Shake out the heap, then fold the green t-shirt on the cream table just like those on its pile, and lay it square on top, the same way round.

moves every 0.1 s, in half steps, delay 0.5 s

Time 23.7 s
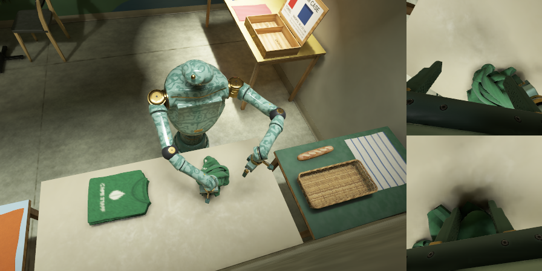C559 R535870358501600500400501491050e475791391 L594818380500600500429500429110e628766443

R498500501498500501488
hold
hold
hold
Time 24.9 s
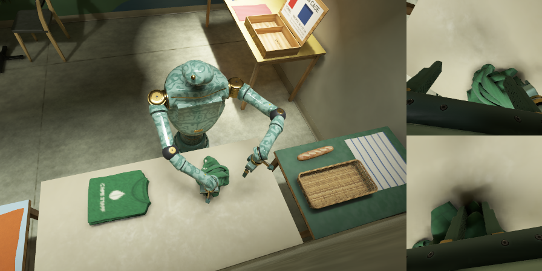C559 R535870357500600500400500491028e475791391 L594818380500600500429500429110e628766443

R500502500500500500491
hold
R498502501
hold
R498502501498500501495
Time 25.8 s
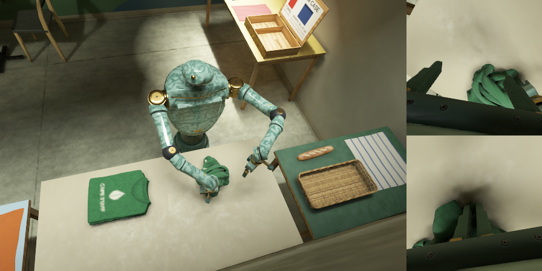C559 R535870358500600500400500491009e475791391 L594818380500600500429500429110e628766443

hold
hold
hold
R497492499
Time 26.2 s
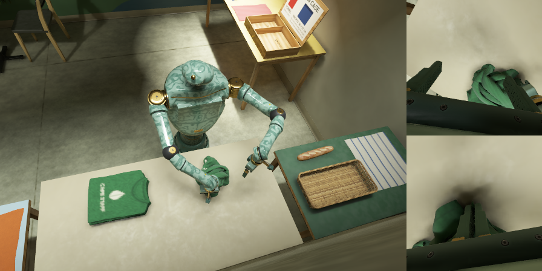C559 R535870358499600500400499491005e476791391 L594818380500600500429500429110e628766443

R495482499
R488462496
R483446494
R473434490502500499500
R466432490
R460430487
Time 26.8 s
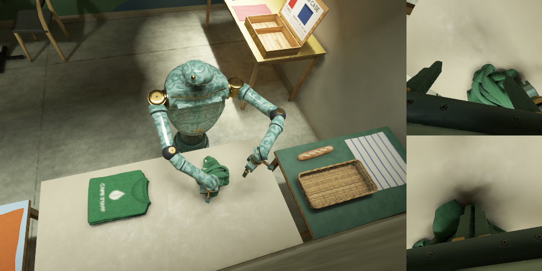C559 R535870358499600500400499491005e475790391 L594818380500600500429500429110e628766443

R454432486
R450434486
R447438485502500499500
R441440484
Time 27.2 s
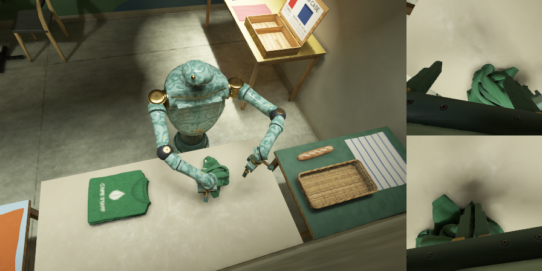C559 R530858356500600500400500491005e469784387 L594818380500600500429500429110e628766443

R436442482
R432446480
R429450479
R430458481
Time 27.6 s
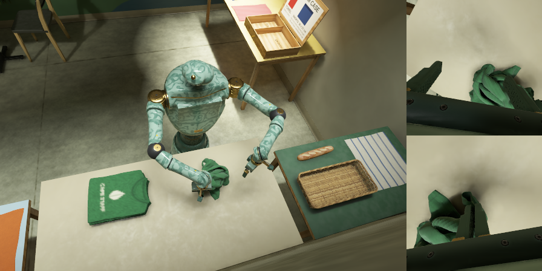C559 R520844353500600500400500491005e458775384 L594818380500600500429500429110e628766444

R438466486
R453476488
R471486494
R486494497
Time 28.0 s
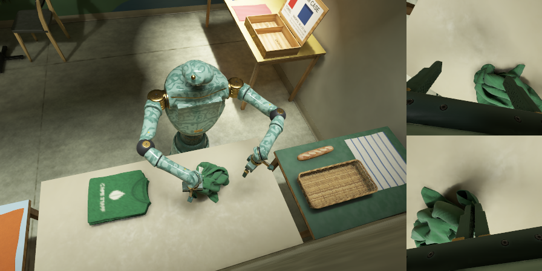C559 R507833349500600500400500491005e445767384 L594818380500600500429500429110e628766444

hold
hold
R501498502
hold
